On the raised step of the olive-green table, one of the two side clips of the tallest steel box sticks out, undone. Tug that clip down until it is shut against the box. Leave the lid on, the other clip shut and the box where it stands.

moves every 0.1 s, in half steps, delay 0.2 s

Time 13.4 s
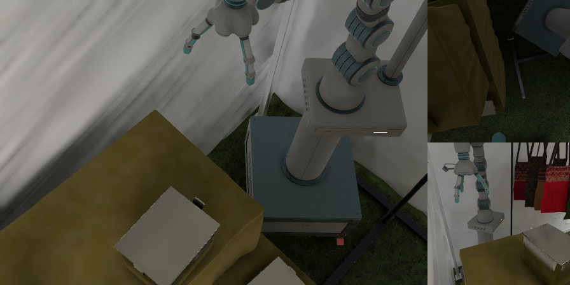C561 R525776468500600500600500500185t500394679i591553679m409553679e618747502

hold
R498498484496500501500
R492498459493502504500
R485498434488504510500
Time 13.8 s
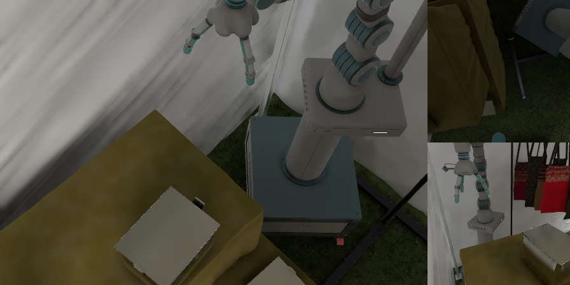C561 R525776467500600499600500501185t500394679i591553679m409553679e618747501

R481498412485504513500
R482498401480504512500
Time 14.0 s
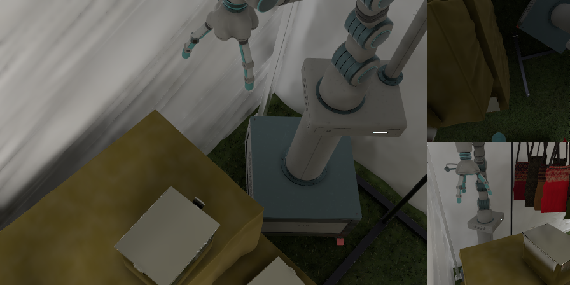C561 R523776460496600495600503499185t500394679i591553679m409553679e617747500

R483500397479504512500
R484500399479504514500
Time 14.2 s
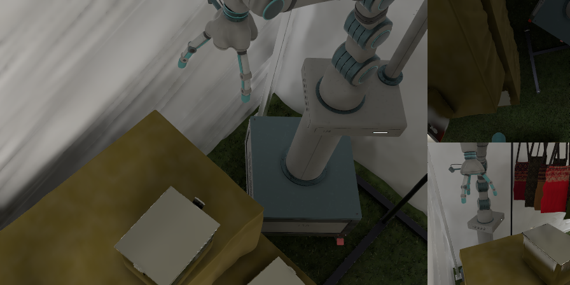C561 R521776449492599489600508497185t500394679i591553679m409553679e616748498

R484504399479504514500
R484504399479504514500
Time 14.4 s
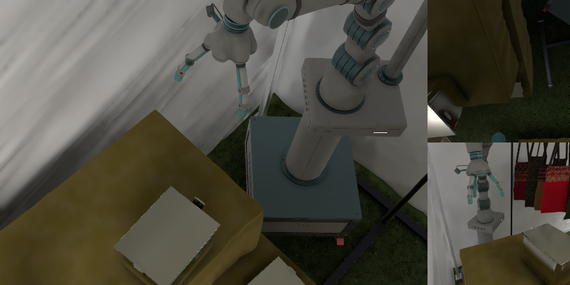C561 R520776440488598484599511495185t500394679i591553679m409553679e616748498

R485506398479504514500
R485508398477504515500
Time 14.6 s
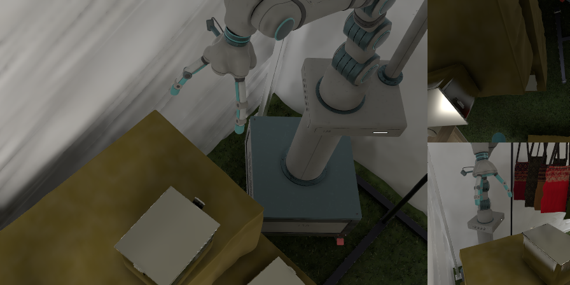C561 R518776429483596477598516493185t500394679i591553679m409553679e616748496

R485508398477504515500
R485510398477504515500
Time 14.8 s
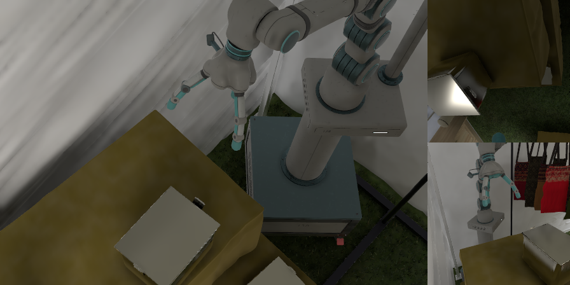C561 R516777417478593471597520490185t500394679i591553679m409553679e615749494

R484512399477504515500
R482514399477504515500
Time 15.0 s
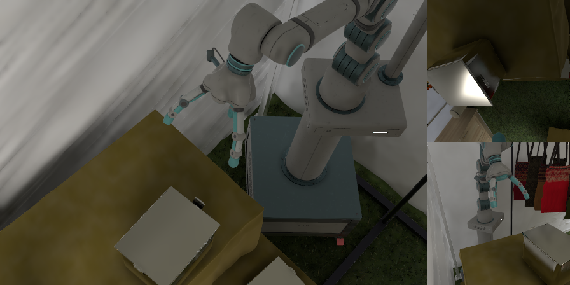C561 R514777406473589464596524487185t500394679i591553679m409553679e615749492

R482516399477506515500
R482518407479504514500
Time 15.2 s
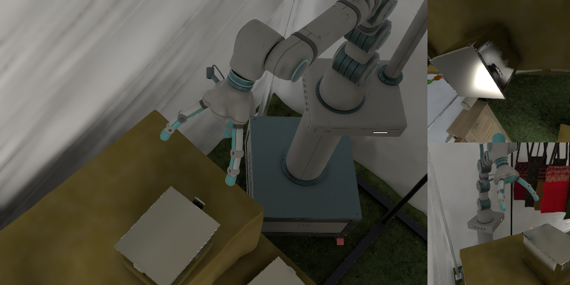C561 R512779392466583456594529482185t500394679i591553679m409553679e614750489

R479516421481504514500
R479514441484504511500
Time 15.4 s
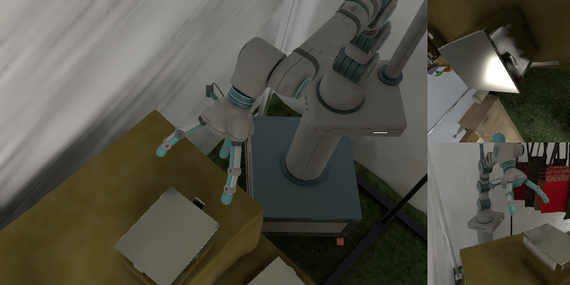C561 R510781381461578451592532479185t500394679i591553679m409553679e614751486

R482514459488502508500
R487508477491500505500
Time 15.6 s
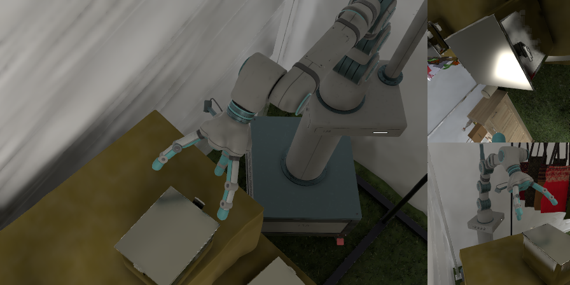C561 R507782374458574447591534475185t500394679i591553679m409553679e613752484

hold
R498498499
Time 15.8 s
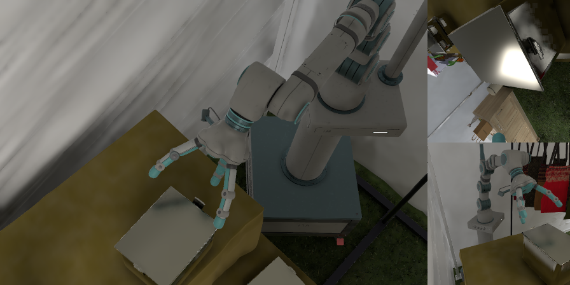C561 R506783371457571445590535474185t500394679i591553679m409553679e612752483

hold
hold
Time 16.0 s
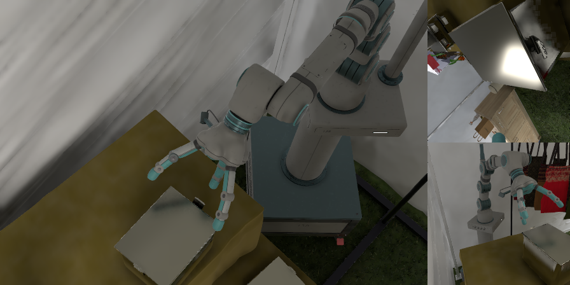C561 R506783371456571445590535474185t500394679i591553679m409553679e612752483

R494504493
R486508481
R479512471
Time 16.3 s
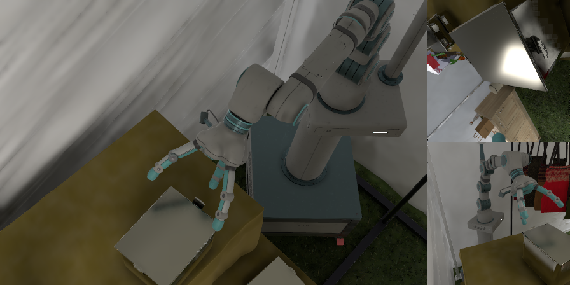C561 R506783371456571445590535474185t500394679i591553679m409553679e612752483

R477508469
R478502473
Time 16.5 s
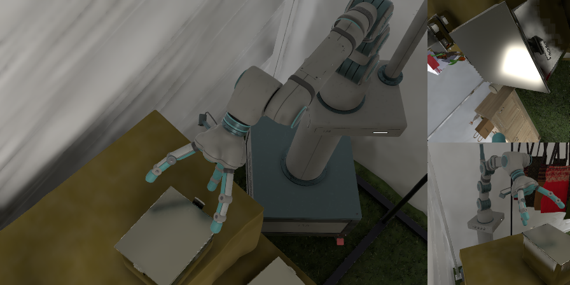C561 R504785368456571445590535474185t500394679i591553679m409553679e610754479

R481490478
R486482481
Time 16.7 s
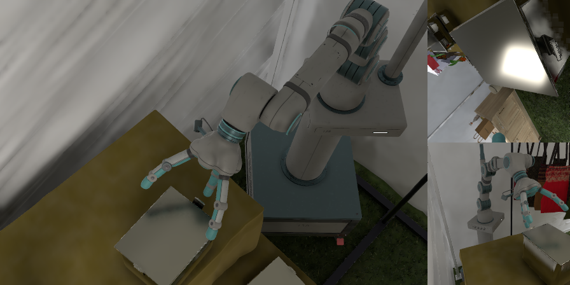C561 R502785366457571445590535474185t500394679i591553679m409553679e608755478

R489480484
R490478488
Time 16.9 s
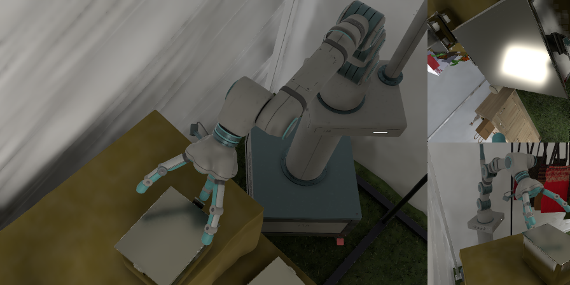C561 R499784363457571445590535474185t500394679i592553679m409553679e605758473

R491484490
R494490493
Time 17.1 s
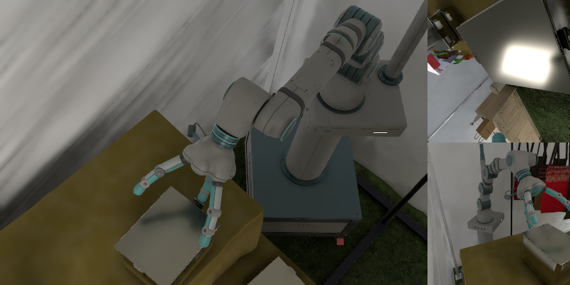C561 R498782361457571445590535474185t500394679i592553678m409553679e603760471

R495492495
R497494497
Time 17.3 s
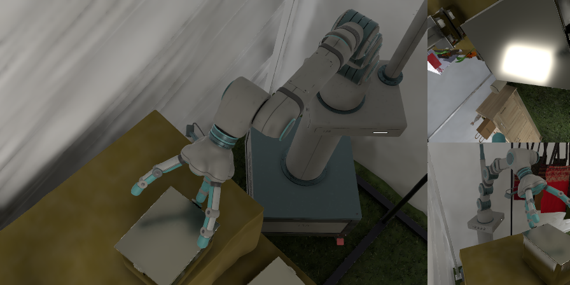C561 R497780360457571445590535474185t500394679i592553678m409553679e602761470

hold
R499500498
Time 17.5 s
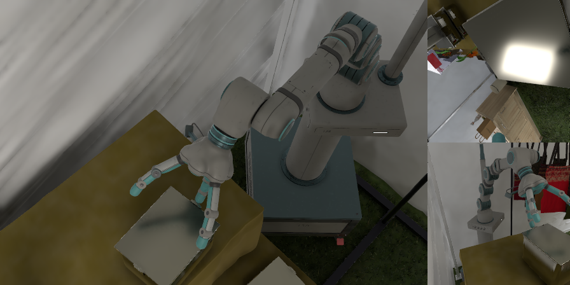C561 R497780360456571445590535474185t500394679i592553678m409553679e602761469

hold
Ri498499501
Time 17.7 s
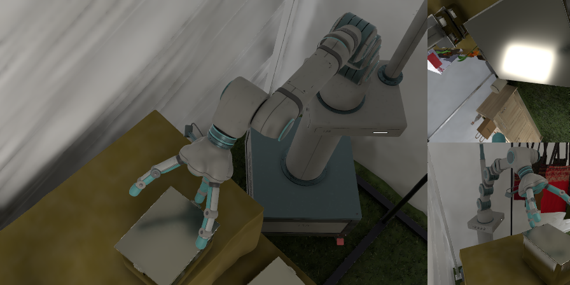C561 R497779360456571445590535474185t500394679i592553678m409553679e602761469

hold
R498500499
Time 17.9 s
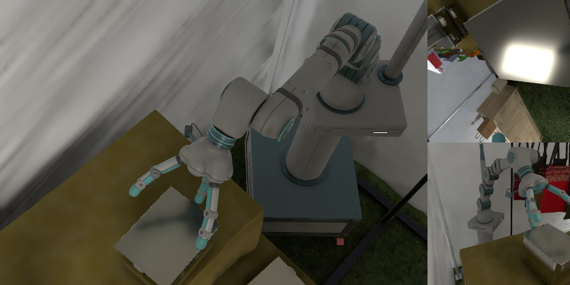C561 R497779359456571445590535474185t500394679i592553678m409553679e602761469

R497500497
hold
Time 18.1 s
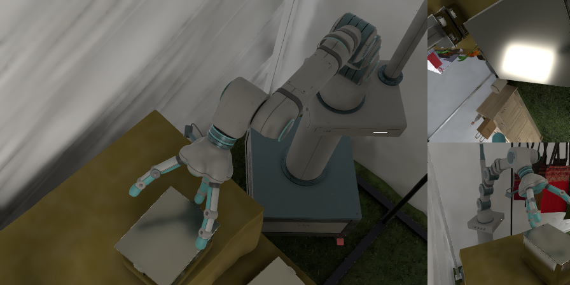C561 R497779359456571445590535474185t500394679i592553679m409553679e601761469

hold
R501500502
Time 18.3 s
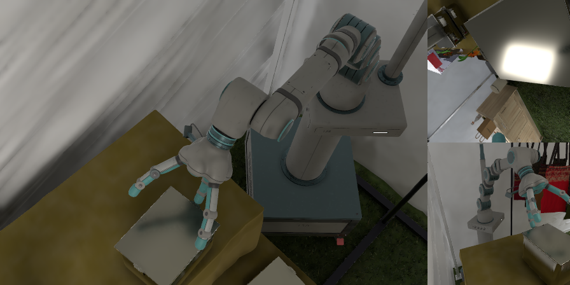C561 R496779359456571445590535474185t500394679i592553679m409553679e601762469

R510500514
R522496527
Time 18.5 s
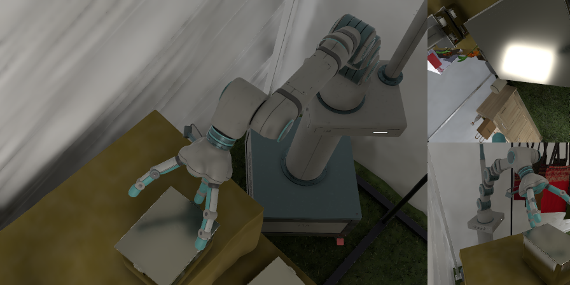C561 R496780359457571445590535474185t500394679i592553679m409553679e601761469

R535488542
R542484552i501500500
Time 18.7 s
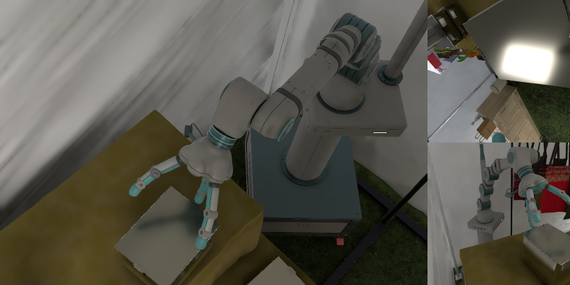C561 R498780361457571445590535474185t500394679i591553679m409553679e604759472

R548476559
R549470561
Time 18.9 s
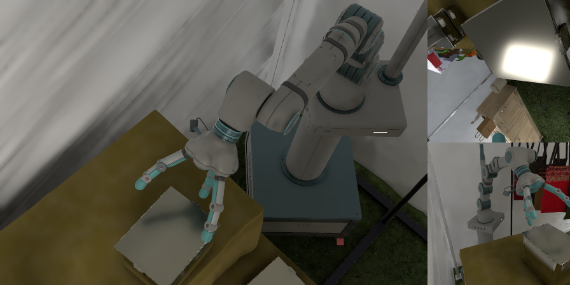C561 R501779365456571444590535474185t500394679i591553679m409553679e606757475

R540468551
R526478534
